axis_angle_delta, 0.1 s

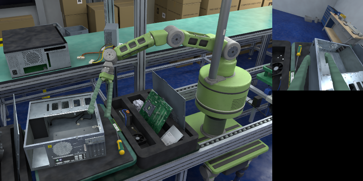R -8 915 1038, -58 46 -67, 15 87 46, 70. Camera -1045 1199 1846, 76 -37 -53, -44 -90 0

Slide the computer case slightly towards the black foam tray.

position: -0.8 0.8 -1.7; rotation: 0.99 -0.16 -0.04 0.5
